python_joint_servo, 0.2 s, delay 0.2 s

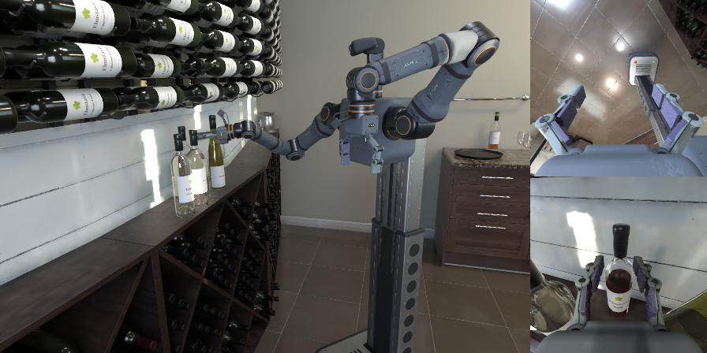R joints 13 50 115 -5 -59 52, 624 -468 1340, 87 -47 -11, -48 -88 0, 51. L joints 2 139 116 137 -72 17, 402 337 1330, 0 0 -100, 0 -100 0, 106. Torso joints 888. Camera 1025 1054 1568, -42 -87 -26, -90 44 -4
right.servo_j([0.223, 0.872, 2.013, -0.087, -1.034, 0.912])
right.gripper.move(0.051)
left.servo_j([0.027, 2.433, 2.019, 2.388, -1.260, 0.300])
left.gripper.move(0.106)
torso.move(0.888)

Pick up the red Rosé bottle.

right.servo_j([0.385, 0.727, 1.775, -0.086, -0.885, 0.733])
left.servo_j([0.031, 2.429, 2.022, 2.385, -1.263, 0.303])
